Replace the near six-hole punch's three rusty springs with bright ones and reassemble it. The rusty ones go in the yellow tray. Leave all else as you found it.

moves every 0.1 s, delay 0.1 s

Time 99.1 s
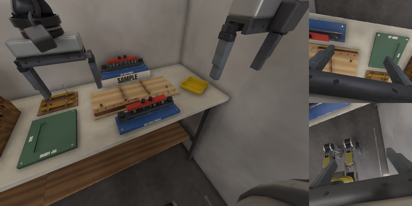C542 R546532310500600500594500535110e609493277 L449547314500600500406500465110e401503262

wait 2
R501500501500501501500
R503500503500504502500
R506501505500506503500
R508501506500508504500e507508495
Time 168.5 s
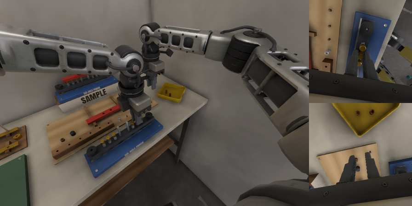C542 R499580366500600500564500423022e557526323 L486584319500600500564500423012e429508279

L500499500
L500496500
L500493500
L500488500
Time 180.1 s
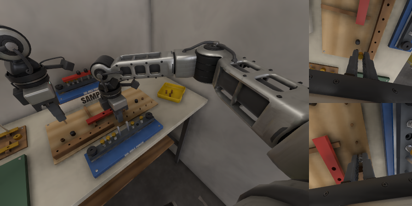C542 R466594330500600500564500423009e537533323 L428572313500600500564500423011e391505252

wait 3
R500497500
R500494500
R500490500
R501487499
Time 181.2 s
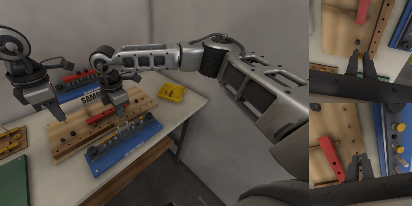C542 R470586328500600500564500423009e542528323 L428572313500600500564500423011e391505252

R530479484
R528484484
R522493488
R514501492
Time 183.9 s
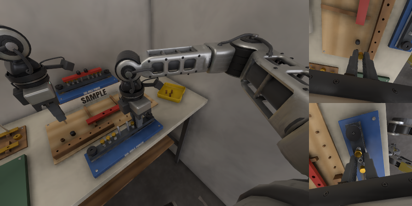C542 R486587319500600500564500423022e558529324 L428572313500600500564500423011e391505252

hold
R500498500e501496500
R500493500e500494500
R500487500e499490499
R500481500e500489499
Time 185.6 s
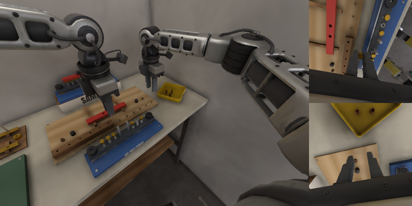C542 R499582367500600499564500423030e556528324 L469569317500600500564500423011e415501271

R502503511 L536504504
R500501504 L524505503
L513506501
L505509500
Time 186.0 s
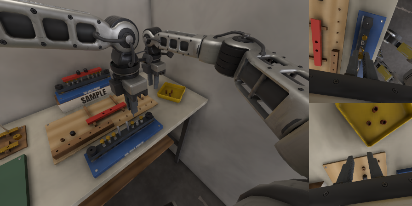C542 R500584373500600500564500423030e553529324 L484570319500600500564500423011e428502276

R500500500 L501509500
L500507501
L499504501
hold
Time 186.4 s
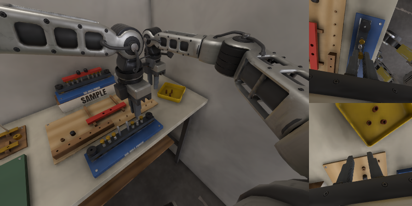C542 R500584373500600500564500423030e553529324 L486574319500600500564500423011e429503277

hold
hold
L500503499
L500506499
L500507500
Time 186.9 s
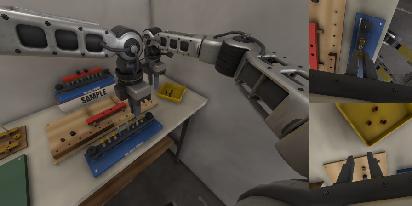C542 R500584373500600500564500423030e553529324 L486575319500600500564500423011e429504277

L500506500
L500508500
L501511500
L501511500
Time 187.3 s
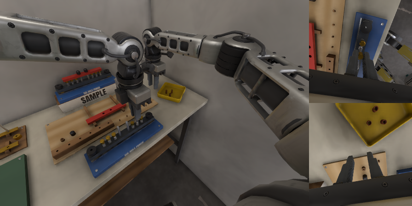C542 R500584373500600500564500423030e553529324 L486578319500600500564500423011e429505278

L500509500
L500506500
L500504500
L500502500
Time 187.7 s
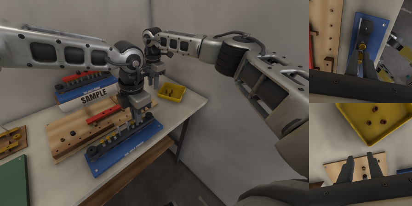C542 R500584373500600500564500423030e553529324 L486582319500600500564500423011e429507279

L500501500
hold
hold
L500503500
L500505500500500500513
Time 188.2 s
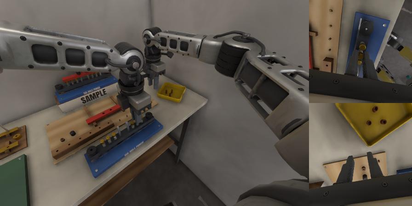C542 R500584373500600500564500423030e553529324 L486583319500600500564500423011e429507279

hold
hold
hold
L500499500
L500492500
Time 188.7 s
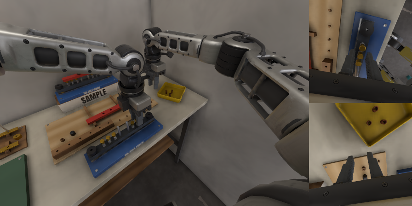C542 R500584373500600500564500423030e553529324 L486584319500600500564500423024e429508279

L498486501
L487488509
L474494519500500500514
L463501524
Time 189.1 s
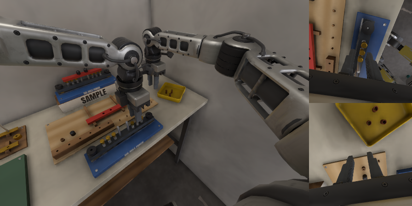C542 R500584373500600500564500423030e553529324 L484580320500600500564500423024e428507278

L459505523
L458509522
L459512521
L463513518
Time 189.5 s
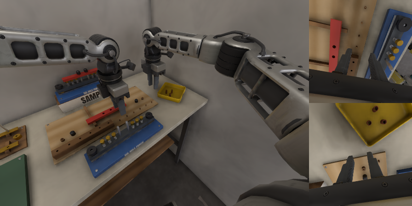C542 R500584373500600500564500423030e553529324 L467581330500600500564500423038e421511277

L469512514
L478510510
L487507506
L495503503
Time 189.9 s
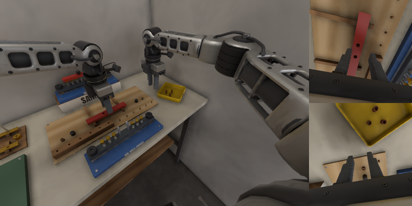C542 R500584373500600500564500423030e553529324 L453587337500600500564500423038e417516277

L499501501
hold
hold
L501505500
L501511500
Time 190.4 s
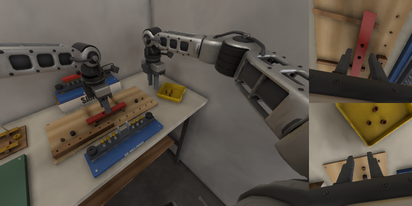C542 R500584373500600500564500423030e553529324 L452587338500600500564500423038e416517277

L500514500
L500512500
L500507500
L500504500
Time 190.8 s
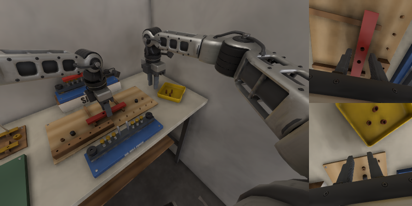C542 R500584373500600500564500423030e553529324 L452592338500600500564500423038e417519278

hold
hold
L500500500500500500462
hold
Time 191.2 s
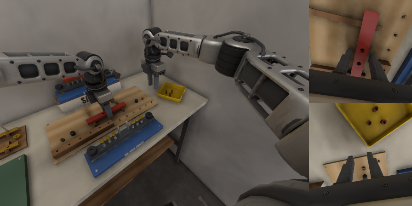C542 R500584373500600500564500423030e553529324 L452593338500600500564500423038e417520278

hold
hold
L500498500
L500493500e501493499
L502486499
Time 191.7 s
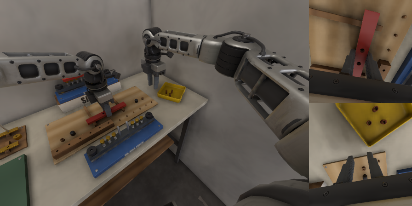C542 R500584373500600500564500423030e553529324 L452593338500600500564500423023e417520278

R496500497 L508480491
R491501494 L515476482
R484502489 L521475475
R478503484 L525475470
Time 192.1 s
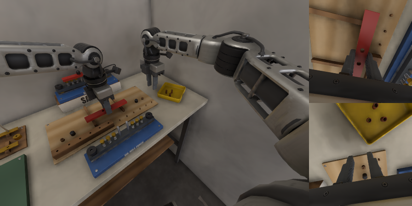C542 R499584372500600500564500423030e552529324 L456586334500600500564500423023e416513276

R473504480 L528477467
R471505479 L528479467
R473507480 L526484469
R477508483 L524488472e506484496
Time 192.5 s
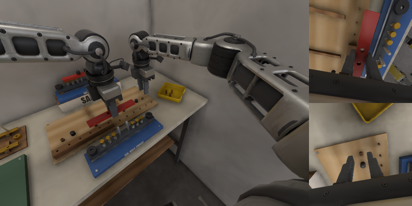C542 R487586364500600500564500423030e547530324 L467576320500600501564501423023e415504272

R485507489 L519495479
R491505493 L513500486
R496503497 L506506493
L502508498
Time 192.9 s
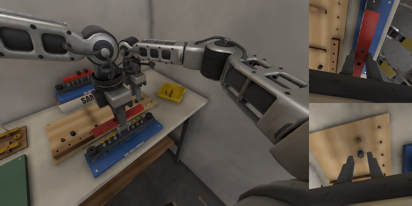C542 R480589359500600500564500423030e543531323 L475573310500600500564500423023e417500271

L500506500
hold
hold
hold
R500506500 L500503500
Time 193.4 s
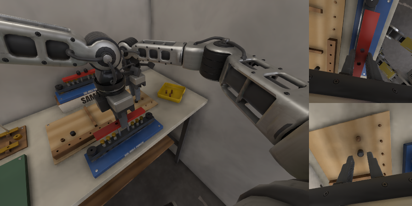C542 R480589359500600500564500423030e543531323 L475575310500600500564500423023e417501272

R500511500 L500506500
R500514500 L500508500
R500512500 L500509500
R501508500 L500510500
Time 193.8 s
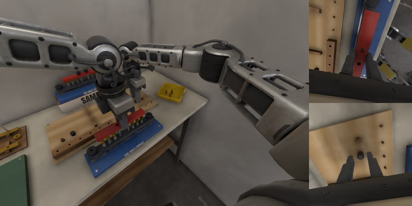C542 R480593359500600500564500423030e543533323 L475578310500600500564500423023e417502272

R500504500 L500509500
L500507500
R500500500 L500504500
L500502500
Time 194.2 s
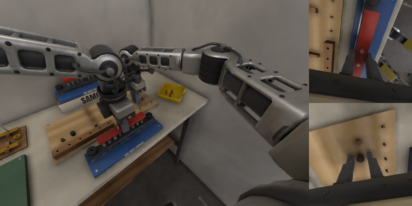C542 R480596359500600500564500423030e542534323 L475582310500600500564500423023e418504273

hold
hold
R500500500500500500470
hold
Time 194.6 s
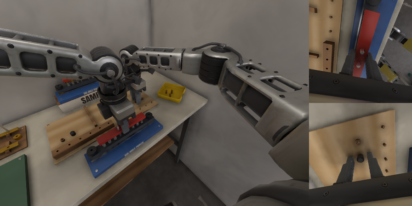C542 R480596359500600500564500423030e543534323 L475582310500600500564500423023e418504274

hold
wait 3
L500500500500500500515
hold
hold
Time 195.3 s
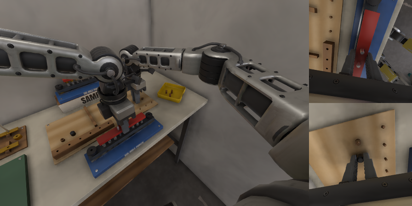C542 R480596359500600500564500423015e543534323 L475582310500600500564500423028e418504274

hold
L500498500
L500494500
L500488500
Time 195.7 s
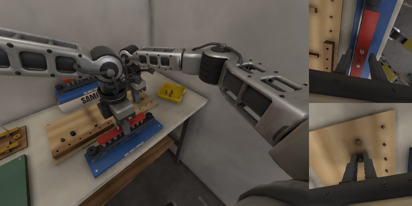C542 R480596359500600500564500423015e543534323 L475582310500600500564500423038e418504273

L500483500
L492481501
L477481502
L463488502500500500492
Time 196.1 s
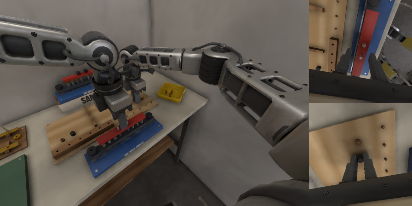C542 R480596359500600500564500423015e542534323 L473574310500600500564500423038e416501272

L454500503
R500496500 L451511504e472506482
R500490500 L451518503
R500485493 L452521503
